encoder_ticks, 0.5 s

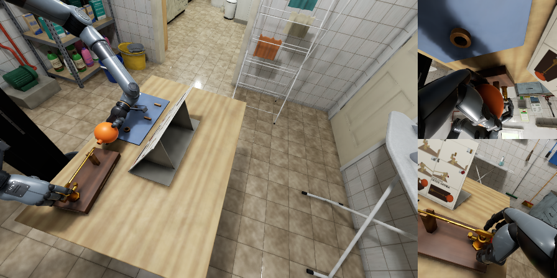R joints 14 23 -48 100 15 -53 42, 511 3 891, -9 25 -96, 95 30 -1, 32, tips 17 13 124, 26 79 125, 6 44 75, -13 40 67. L joints -5 54 -25 80 143 -64 93, 418 258 886, 56 -77 30, 27 51 82, 83, tips 17 2 124, 28 -96 125, 6 -100 125, -17 -95 121. Torso joints 803. Base. Camera 978 66 1510, -27 56 -78, 81 57 13
2204,2313,1507,3182,2214,1443,2531,32,17,13,124,26,79,125,6,44,75,-13,40,67,1990,2668,1759,2956,3677,1322,3101,83,17,2,124,28,-96,125,6,-100,125,-17,-95,121,803,0,0,2048

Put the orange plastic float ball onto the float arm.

2204,2313,1507,3182,2214,1443,2531,32,17,13,124,27,79,125,6,44,74,-13,41,66,1982,2659,1756,2972,3676,1344,3103,68,17,-6,126,30,-94,126,5,-95,125,-18,-94,121,803,0,0,2048
